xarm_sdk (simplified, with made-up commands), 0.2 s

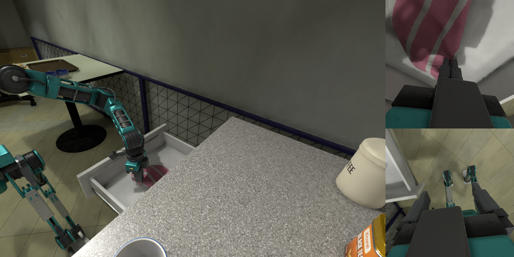R 341 61 877, 0 0 -100, 0 -100 0, 94. L 400 409 662, 2 1 -100, 46 -89 0, 6. Camera 875 92 1305, -46 68 -57, 81 59 5
right.set_servo_cartesian([341.2, 61.3, 876.5, -180.0, 0.0, 0.0])
right.set_gripper_position(850)
left.set_servo_cartesian([400.2, 409.0, 662.0, 179.8, -1.2, 27.5])
left.set_gripper_position(56)

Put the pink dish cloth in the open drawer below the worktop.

right.set_servo_cartesian([341.3, 61.3, 876.6, -180.0, 0.0, 0.0])
left.set_servo_cartesian([395.9, 403.4, 653.0, 180.0, -0.1, 27.4])
left.set_gripper_position(382)
